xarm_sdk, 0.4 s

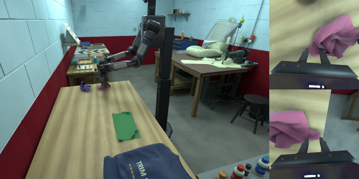R 537 -115 837, -1 1 -100, 40 -92 -1, 38. L 514 63 836, -1 -2 -100, -23 -97 2, 38. Base. Camera 267 1471 1463, -4 -91 -42, -100 4 0
right.set_servo_cartesian([537.0, -114.6, 836.6, -179.2, 0.2, 23.7])
right.set_gripper_position(294)
left.set_servo_cartesian([514.2, 62.7, 836.4, 178.9, 0.0, -13.3])
left.set_gripper_position(294)
base.move(0.0, 0.0, 0.0)

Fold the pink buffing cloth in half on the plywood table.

right.set_servo_cartesian([538.3, -112.8, 821.6, -178.7, 0.2, 26.5])
left.set_servo_cartesian([513.3, 61.3, 820.8, 178.6, 0.3, -10.4])
base.move(-0.1, 0.2, 0.0)
